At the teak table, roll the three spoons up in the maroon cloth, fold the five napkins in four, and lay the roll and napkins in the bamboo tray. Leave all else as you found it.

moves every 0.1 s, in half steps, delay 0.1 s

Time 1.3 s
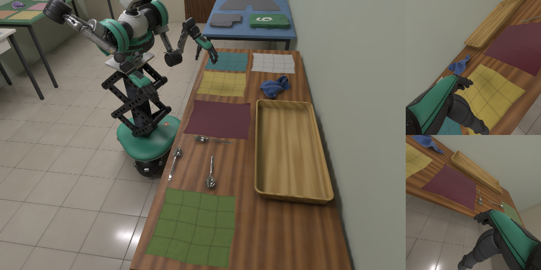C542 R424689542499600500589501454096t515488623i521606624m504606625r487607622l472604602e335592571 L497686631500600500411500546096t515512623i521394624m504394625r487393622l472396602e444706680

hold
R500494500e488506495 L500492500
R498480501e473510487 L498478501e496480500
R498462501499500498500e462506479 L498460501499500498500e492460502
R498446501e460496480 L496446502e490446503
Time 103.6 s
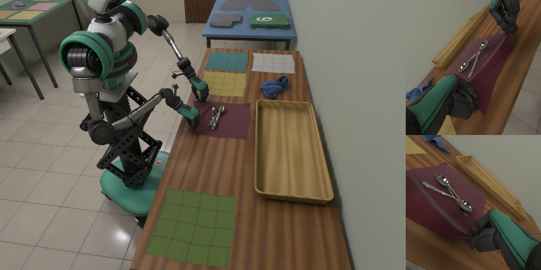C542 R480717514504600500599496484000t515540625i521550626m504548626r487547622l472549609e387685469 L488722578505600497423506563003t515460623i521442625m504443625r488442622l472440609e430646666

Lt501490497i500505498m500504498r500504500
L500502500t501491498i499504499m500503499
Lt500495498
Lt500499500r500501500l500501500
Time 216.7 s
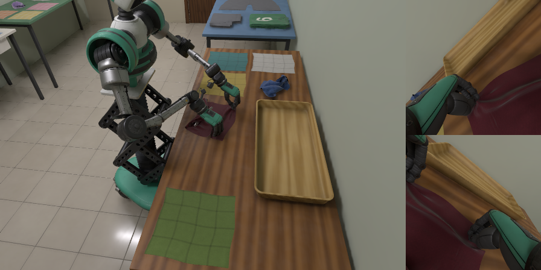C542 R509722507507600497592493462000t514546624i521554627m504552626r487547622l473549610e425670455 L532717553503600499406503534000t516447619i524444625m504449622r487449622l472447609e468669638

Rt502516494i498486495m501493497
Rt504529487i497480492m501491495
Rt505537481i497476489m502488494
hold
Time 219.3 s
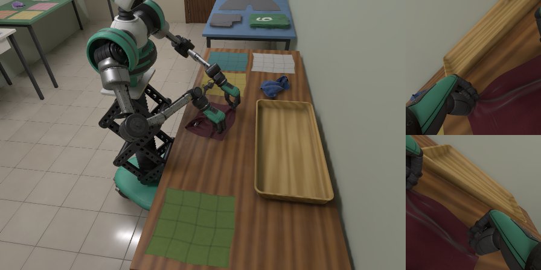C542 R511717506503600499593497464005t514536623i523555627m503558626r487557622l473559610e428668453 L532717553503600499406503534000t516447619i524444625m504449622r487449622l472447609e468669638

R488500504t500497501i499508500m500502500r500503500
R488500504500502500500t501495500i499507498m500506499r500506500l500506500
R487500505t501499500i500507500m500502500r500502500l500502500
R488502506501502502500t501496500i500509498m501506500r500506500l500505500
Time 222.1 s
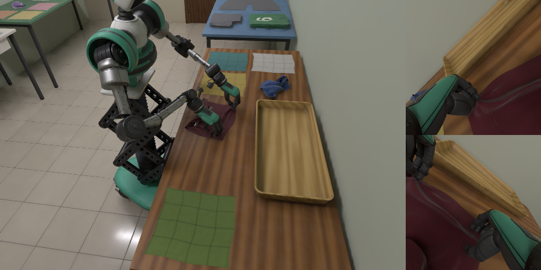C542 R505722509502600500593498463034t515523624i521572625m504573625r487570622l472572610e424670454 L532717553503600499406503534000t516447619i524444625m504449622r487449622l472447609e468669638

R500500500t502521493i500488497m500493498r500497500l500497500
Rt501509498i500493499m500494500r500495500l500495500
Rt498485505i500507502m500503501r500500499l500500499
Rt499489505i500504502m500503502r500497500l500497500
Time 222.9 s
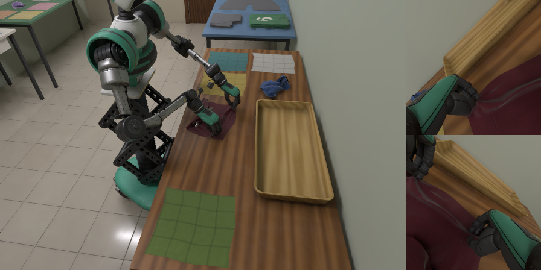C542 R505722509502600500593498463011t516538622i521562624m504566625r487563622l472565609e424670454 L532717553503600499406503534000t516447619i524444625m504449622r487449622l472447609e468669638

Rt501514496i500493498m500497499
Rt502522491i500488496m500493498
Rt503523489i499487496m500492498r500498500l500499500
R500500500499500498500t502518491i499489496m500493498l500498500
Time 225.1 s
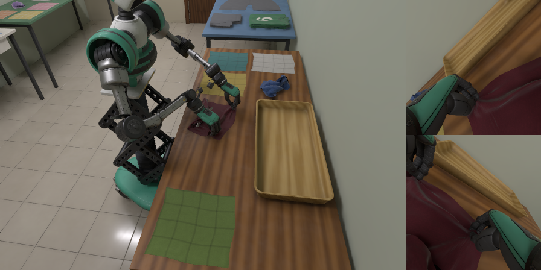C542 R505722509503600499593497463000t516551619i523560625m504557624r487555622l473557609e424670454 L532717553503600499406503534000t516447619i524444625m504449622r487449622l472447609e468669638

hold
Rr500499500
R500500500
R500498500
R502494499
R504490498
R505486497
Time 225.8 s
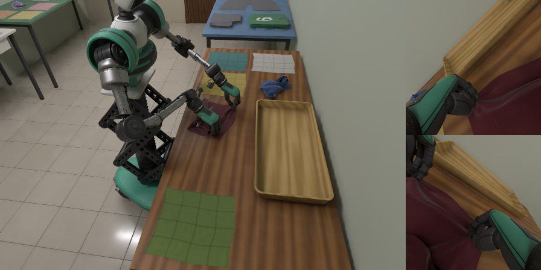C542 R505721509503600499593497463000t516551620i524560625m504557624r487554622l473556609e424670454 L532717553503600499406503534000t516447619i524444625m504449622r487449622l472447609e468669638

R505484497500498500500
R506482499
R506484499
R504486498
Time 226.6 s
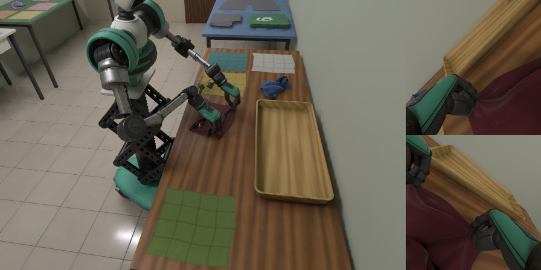C542 R507717508503600499593497464000t516551620i524560625m504557624r487554622l473556609e425669453 L532717553503600499406503534000t516447619i524444625m504449622r487449622l472447609e468669638

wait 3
R502500499499498498500
R506500499 L503500501500498500500
R511500499500496500500 L505500502
R517498498500496500500 L507498501500496500500
R522498495500494500500 L509498500500494500500
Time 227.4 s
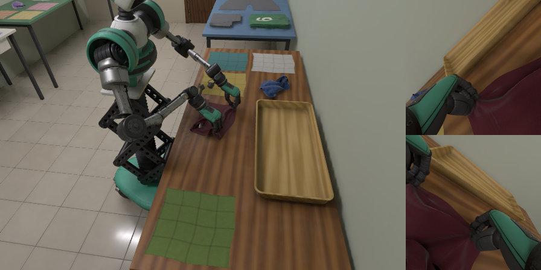C542 R508717508503600499594496465000t516551620i524560625m504557624r487554622l473556609e426669453 L533717553503600499406503533000t516447619i524444625m504449622r487449622l472447609e468669638

R525498496500494500500e515490499 L512500501500494500500
R527500495500492500500e517490498 L513500502500494500500
R529498496500492500500 L513500502500492500500
R529500496500492500500 L513500502500492500500
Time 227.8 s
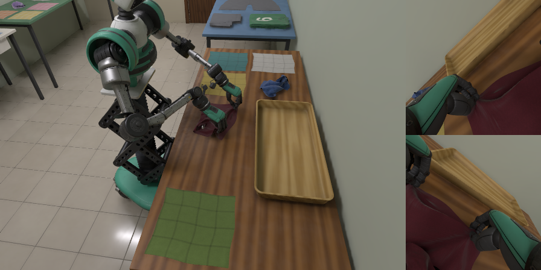C542 R513716507503600499595496469000t516551620i524560625m504557624r487554622l473556609e429667453 L535717554503600499405503530000t516447619i524444625m504449622r487449622l472447609e468669637

R531498495500492500500 L514498502500492500500
R529500496500490500500 L513498502500492500500
R527498495500492500500 L512498501500492500500
R523498497501492497500 L510498502502494499500
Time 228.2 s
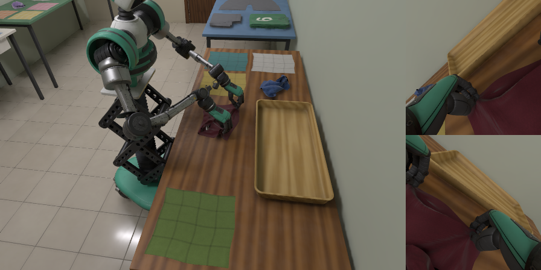C542 R519717506503600499597497475000t516551620i524560625m504557624r487554622l473556609e432667454 L537717554503600499403503524000t516447619i524444625m504449622r487449622l472447609e469670635

R519500497500494500500 L508500503502494499500
R514500497500494500500 L505500502500494500500
R511498499 L504500503
R504496500501496497500 L501496502499498498500
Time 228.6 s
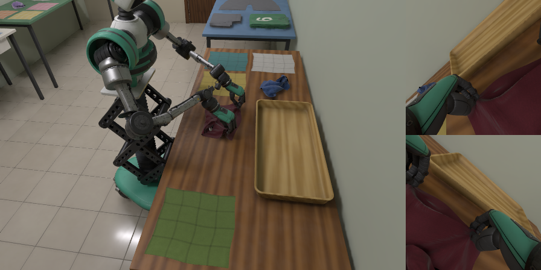C542 R523717506503600499598497480000t516551619i524560625m504557624r487554622l473556609e433666454 L539717554503600500402503520000t516447619i524444625m504449622r487449622l472447609e469670633

R498494501 L496494502499498498500
R492490502499498498500 L492486502
R489484501499498498500 L488482504500496500500
R489480501 L487476505501496497500
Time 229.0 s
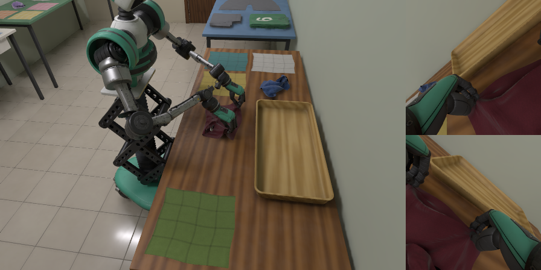C542 R523716506504600500598496482000t516551619i524560625m504557624r487554622l473556609e433665453 L539716555504600499402504519000t516447619i524444625m504449622r487449622l472447609e469670634

R489478501499498498500 L486476503
R488478504499498498500 L486474503
R488478502499498498500 L486474503499498498500
R489480501 L486476503
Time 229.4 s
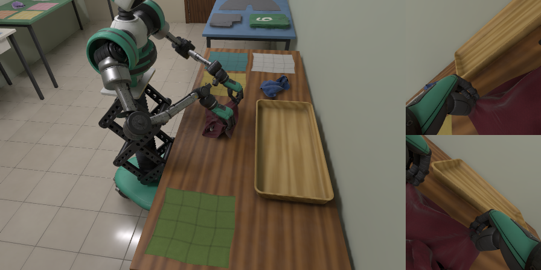C542 R521712506506600499598494483000t516551619i524560625m504557624r487554622l473556609e432664452 L536711555505600500402505517000t516447619i524444625m504449622r487449622l472447609e468670636

R490482503501498497500 L488478502
R492488502 L492484502
R494492501 L494490501499500498500
R498496501
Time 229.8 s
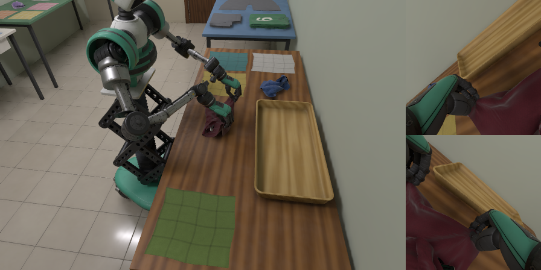C542 R519708507507600499598493484000t516551619i524560625m504557624r487554622l473556609e431664450 L534707556506600499401506516000t516447619i524444625m504449622r487449622l472447609e468670637

L498498501
hold
hold
hold
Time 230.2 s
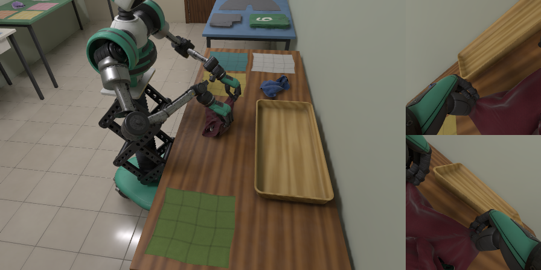C542 R519708507507600499598493484000t516551619i524560625m504557624r487554622l473556609e431663450 L533706556507600499402507516000t516447619i524444625m504449622r487449622l472447609e468670637

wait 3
R497498499 L496498500
R494496501500498500500 L494494501
R489494501500496500500 L488488504502502499500e504492512
R488492502499496498500 L482482505502504499500
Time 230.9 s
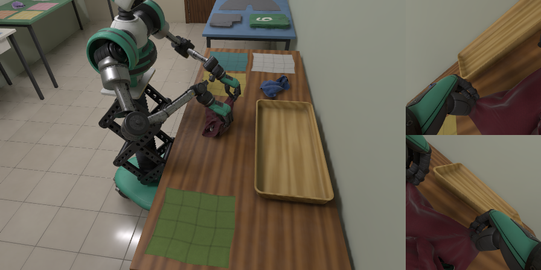C542 R518707507507600499599493484000t516551619i524560625m504557624r487554622l473556609e430663450 L533706556507600499402507516000t516447619i524444625m504449622r487449622l472447609e468670638

R483490502499494498500 L475480504500506500500
R480490501499494498500 L471478506499508498500
R478490500500494500500 L470478507499508498500
R477488503502494499500e487484484 L468476508499506498500
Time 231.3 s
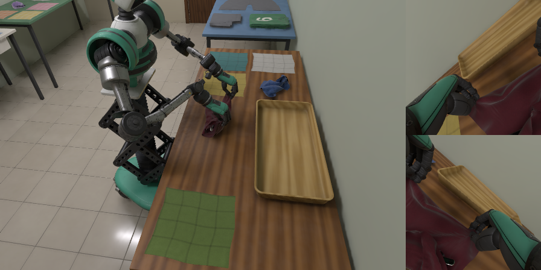C542 R515706507508600499599492488000t516551619i524560625m504557624r487554622l473556609e428662448 L528702557508600499402508520000t516447619i524444625m504449622r487449622l472447609e467668641

R476488501501494497500 L467478506499506498500
R477490503501494497500 L467480506499506498500
R476494501499494498500 L467488506499506498500
R479496502499494498500 L468492508
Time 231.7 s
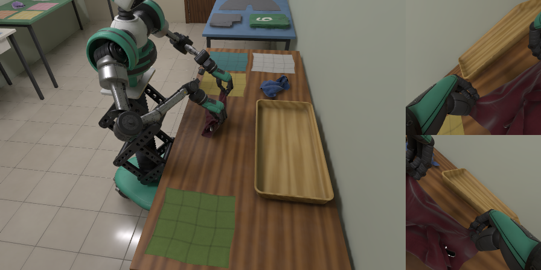C542 R510704508509600500599491492000t516551619i524560625m504557624r487554622l473556609e425659445 L522698558509600498403510524000t516447619i524444625m504449622r487449622l472447609e465667645

R480498501 L470496507501504497500
R481500503501498497500 L471500504
R481502503500498496500 L471504504499502498500
R480504501500498496500 L471504504498502496500
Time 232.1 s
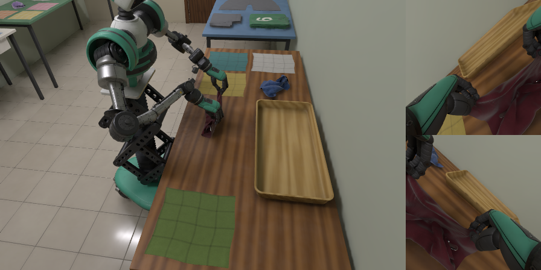C542 R506703508511599500599489495000t516552619i524560625m504557624r487554622l473556609e422658443 L516697559511599498404511527000t516447619i524444625m504449622r487449622l472447609e462667649

R480504501500498496500 L469506505500502496500
R480504501500498496500 L469508505500502496500
R479506504500498496500 L469510505497502495500
R479506504499498494500 L469510505497502495500
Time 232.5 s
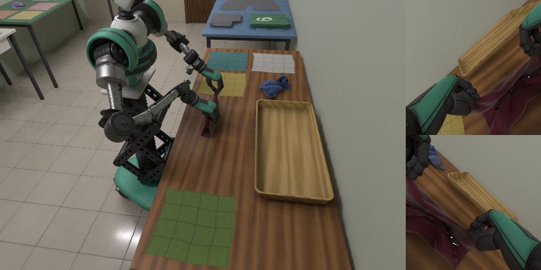C542 R503704508514599500599486497000t516552619i524560625m504557624r487554622l473556609e419657442 L510698560514599497405514528000t516447619i524444625m504449622r487449622l472447609e459667651

R480508501499498494500 L471512506499502494500
R482508500501498493500 L473512505500502496500
R483510502 L475512504498502496500
R483510502500500496500 L477512503497500495500e489496513
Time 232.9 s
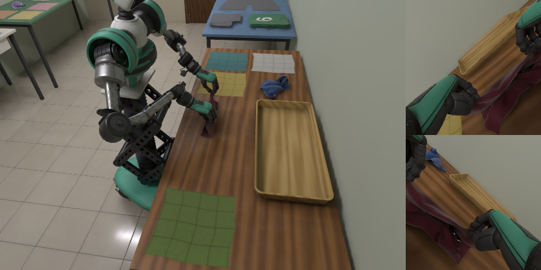C542 R499705509518598500598482498000t516552619i524560625m504557624r487554622l473556609e415657440 L504701561518598495406518529000t516447619i524444625m504449622r487449622l472447609e454667655

R486510503499500494500 L479516504499500494500
R486510503499500494500 L479518504499500494500
R486512503499500494500 L479524504497500495500
R485516501499500494500 L479528502497500495500
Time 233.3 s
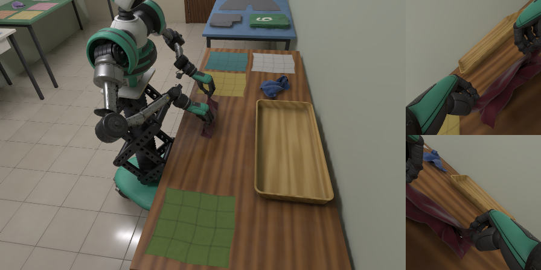C542 R496708509522598500598478498000t516552619i524560625m504557624r487554622l473556609e412657440 L500704562521598494407522529000t516447619i524444625m504449622r487449622l472447609e452667657

R485520501501500493500 L481532503499500494500
R486520503501500493500 L481532503499500494500
R486518503 L482534505499500494500
R488516502500500496500 L486532503497500495500
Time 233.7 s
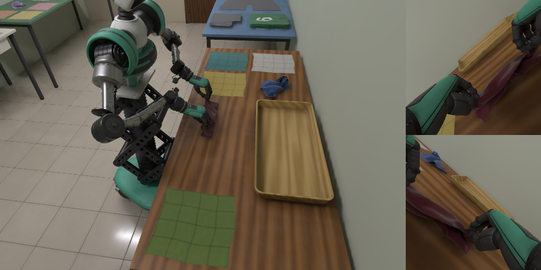C542 R493711510527596500596473498000t516552619i524560625m504557624r487554622l473556609e409657440 L496710562525596493408526528000t516447619i524444625m504449622r487449622l472447609e447668658

R489516501500500496500 L488530502498500496500
R490514503500500496500 L488526502498500496500
R494512501500500496500 L492518502
R496506500 L496512502
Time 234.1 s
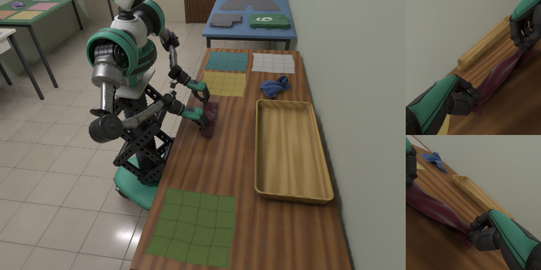C542 R491714510530596500596470498000t516552619i524560625m504557624r487554622l473556609e407658441 L494716563528596492409530528000t516447619i524444625m504449622r487449622l472447609e444668659

L498506501
hold
R500500500
hold
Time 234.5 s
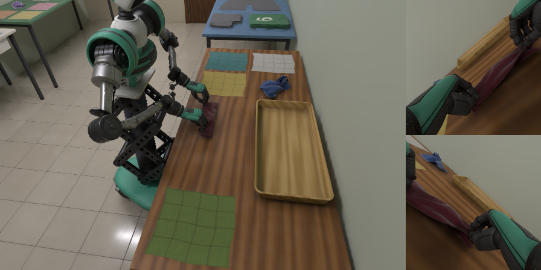C542 R491715510531595500595469498000t516552619i524560625m504557624r487554622l473556609e406658441 L493717563529595491409530528000t516447619i524444625m504449622r487449622l472447609e443669659

hold
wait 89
L500500500
R500500500499500503500 L500502500502500504500
R500502500500500504500 L500506500503500510500
